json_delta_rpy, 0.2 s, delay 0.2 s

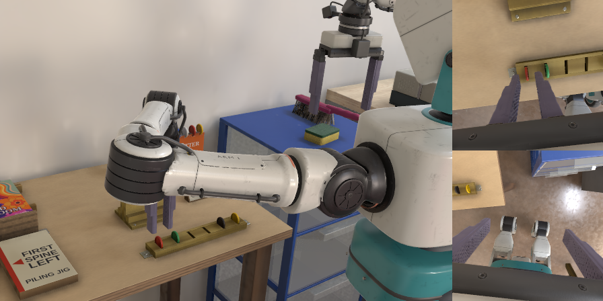R 372 14 295, 0 0 -100, 0 -100 0, 128. L 351 432 67, 0 -1 -100, 24 -97 1, 26. Base. Camera -583 712 671, 84 -37 -40, -38 -92 8

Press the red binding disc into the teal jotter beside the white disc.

{"left": {"position": {"x": -0.2, "y": 0.2, "z": -13.2}, "rotation": {"roll": 0.1, "pitch": -0.2, "yaw": 0.0}}}
